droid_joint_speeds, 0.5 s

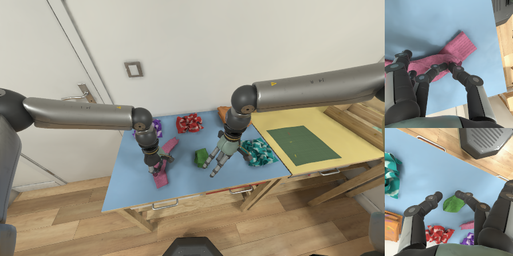R joints 117 34 -117 121 -70 14 48, 451 -155 925, 0 0 -100, -59 81 0, 24, tips 0 -22 145, 23 102 129, 0 20 147, -23 102 129. L joints 102 34 -115 115 -69 2 143, 461 156 840, -1 0 -100, -90 43 0, 0, tips 0 7 146, 23 -78 145, 0 -9 148, -23 -77 145. Torso joints 682. Base. Camera 138 -2 1414, 73 -2 -69, -3 -100 0

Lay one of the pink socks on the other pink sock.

[0.00, 0.00, 0.00, 0.00, 0.00, 0.00, 0.00, 0.81, 0.000, 0.000, 0.000, 0.000, 0.000, 0.000, 0.000, 0.000, 0.000, 0.000, 0.000, 0.000, 0.02, 0.00, 0.01, 0.00, -0.02, 0.02, 0.00, 1.00, 0.000, 0.000, 0.000, 0.000, 0.000, 0.000, 0.000, 0.000, 0.000, 0.000, 0.000, 0.000, 0.000, 0.000, 0.000, 0.000]
